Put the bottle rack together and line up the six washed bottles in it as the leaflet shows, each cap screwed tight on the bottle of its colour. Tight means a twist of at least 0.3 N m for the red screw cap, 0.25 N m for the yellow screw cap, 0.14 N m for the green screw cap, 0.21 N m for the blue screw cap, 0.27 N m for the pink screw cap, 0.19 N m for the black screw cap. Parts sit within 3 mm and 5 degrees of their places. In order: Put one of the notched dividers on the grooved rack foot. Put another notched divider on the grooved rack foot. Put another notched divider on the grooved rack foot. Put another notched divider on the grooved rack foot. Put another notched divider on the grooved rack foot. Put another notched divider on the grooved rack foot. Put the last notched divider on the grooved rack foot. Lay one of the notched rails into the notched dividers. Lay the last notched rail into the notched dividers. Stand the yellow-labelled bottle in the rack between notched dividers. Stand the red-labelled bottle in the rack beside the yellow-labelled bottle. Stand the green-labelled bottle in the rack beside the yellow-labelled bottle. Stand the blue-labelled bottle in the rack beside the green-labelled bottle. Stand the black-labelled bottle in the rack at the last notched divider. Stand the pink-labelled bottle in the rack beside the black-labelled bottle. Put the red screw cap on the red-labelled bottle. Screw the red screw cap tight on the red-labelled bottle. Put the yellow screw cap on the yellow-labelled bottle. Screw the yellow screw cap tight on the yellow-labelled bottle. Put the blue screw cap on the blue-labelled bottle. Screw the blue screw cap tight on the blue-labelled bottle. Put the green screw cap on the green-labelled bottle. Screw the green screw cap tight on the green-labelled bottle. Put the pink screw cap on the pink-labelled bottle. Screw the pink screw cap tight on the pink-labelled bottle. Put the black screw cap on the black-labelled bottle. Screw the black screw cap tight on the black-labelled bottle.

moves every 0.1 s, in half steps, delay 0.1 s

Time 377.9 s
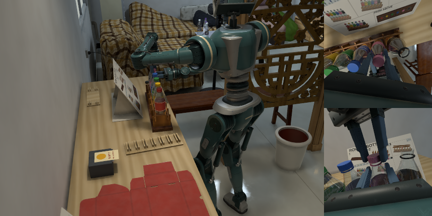C529 R476692708401500486486500599039e602679734 L478684709499600500505500600039e465639636

L498500501500392500500
L500502500500392500500
L500502500500392500500
L500500500500414500500
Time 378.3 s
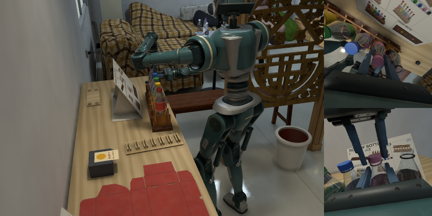C529 R476692708401500486486500599039e602679734 L478684710499600500433499574039e465640637

L500500500500456500500
hold
hold
L500500500500500500461
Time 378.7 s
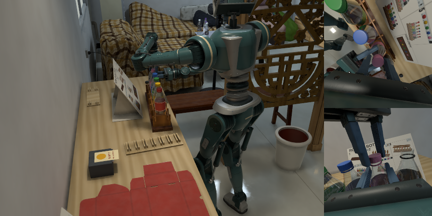C529 R476692708401500486486500599039e602679734 L478684709499600500420499560039e466641637

hold
hold
hold
L500500500500524500500e497490497
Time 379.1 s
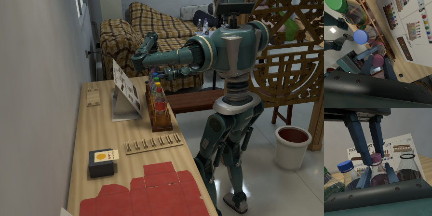C529 R476692708401500486486500599039e602679734 L479684709499600500420499559030e466641637

L500500500500566500500
L500500500500598500500
L500500500500608500500
L500500500500608500500
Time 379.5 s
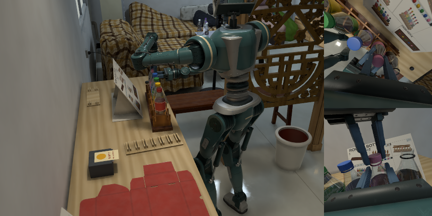C529 R476692708401500486486500599039e602679734 L479684709499600500458499591030e465640636

L500500500500608500500e499492498
L500500500500610500500
L499500498497610500500
L499500498497608500500
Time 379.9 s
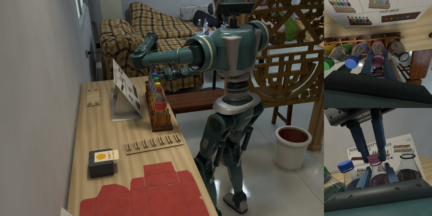C529 R476692707401500486486500599039e602679733 L479684710499600501545500589030e465638636

L500500500498608501500e498488501
L500498500498608501500
L499498498498608501500
L497498500498610501500
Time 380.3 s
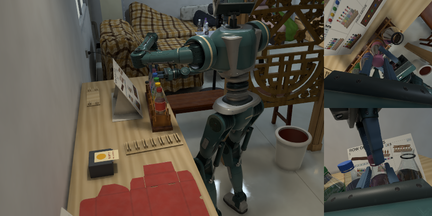C529 R476692707401500486486500599039e602679733 L479684710499600501591500541030e465637636

L499498498498610501500
L500498500498608501500
L500498500498608501500e498488501
L497498500498608501500
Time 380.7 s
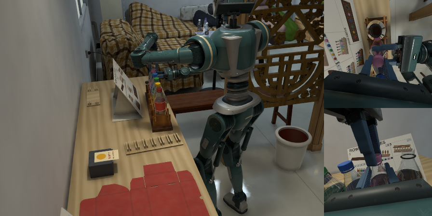C529 R476691707401500486486500599039e602680733 L479684710499600500593501464030e465636636

L497498500498608501500
L499498498498610501500
L499498498498610501500
L499498498500608500500e499490498
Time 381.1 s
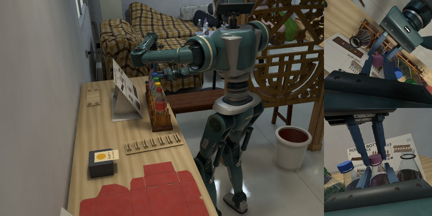C529 R475691707401500486486500599039e602680733 L479684709500600500530500405030e465635636

L497498500500608500500
L499498498500586503500
L500498500498546501500
L500496500498516501500
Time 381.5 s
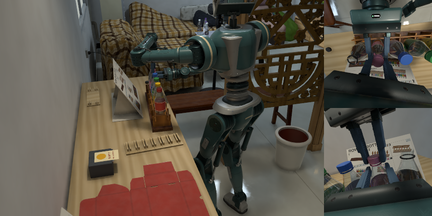C529 R475691708401499488488500599040e602679733 L478684710499600501475501403030e464634636

hold
hold
R502504499500496497515 L499496498498504501512
hold
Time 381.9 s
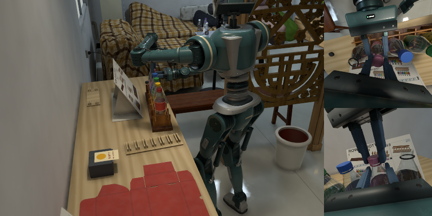C529 R475691708401499488488500599039e602679733 L478684710499600501474500403031e464634636

hold
hold
hold
hold
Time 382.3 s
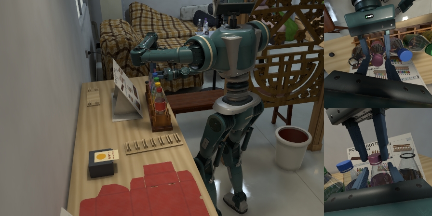C529 R476692708401500486486500599054e602679734 L478684709499600500473500404042e464634636

hold
L501502502
L503502503502500499495
L501500502
L500500500500500500495
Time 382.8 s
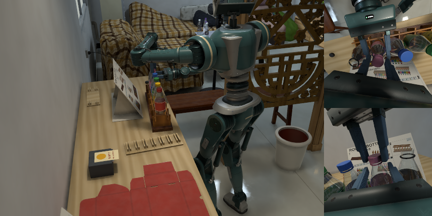C529 R476692708401500486486500599054e602679734 L478684710499600500473500404035e464634636

L500500500500500500495
L500500500500500500495
L500500500500500500495
hold
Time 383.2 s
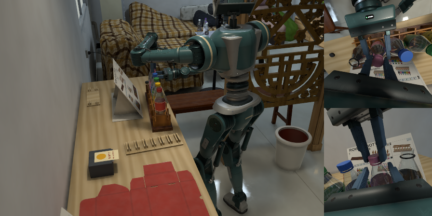C529 R476692708401500486486500599054e602679734 L478684710499600500473500404031e464634636

hold
L500500500500500500495
L500498500
L503498500
hold
L504498502
L503502500
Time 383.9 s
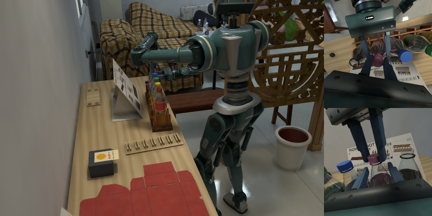C529 R476692708401500486486500599054e602679734 L479684710499600500473500404031e465634637

L502504499500500500512
hold
L500502500
hold
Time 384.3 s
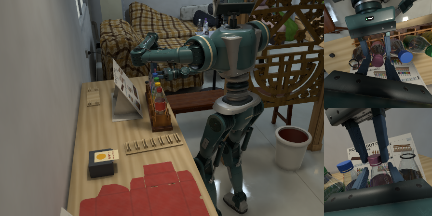C529 R476692708401500486486500599054e602679734 L479684710499600500473500404043e465634636

hold
hold
R518500503 L500484500
R542500506 L497466500
R571500512501502502500 L489452494
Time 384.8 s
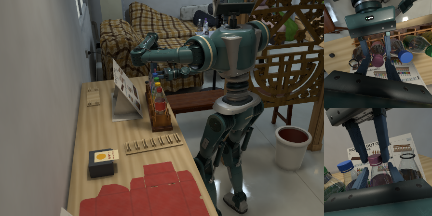C529 R480692708401501486486500599054e606679736 L479681710499600500473500404043e464633637

R593496515501506502500e579490542 L477452483
R604492513500512500500e586480544 L453470467
R609486509500520500500e586482534 L434494454
R610484507500524500500e587488520 L420508445
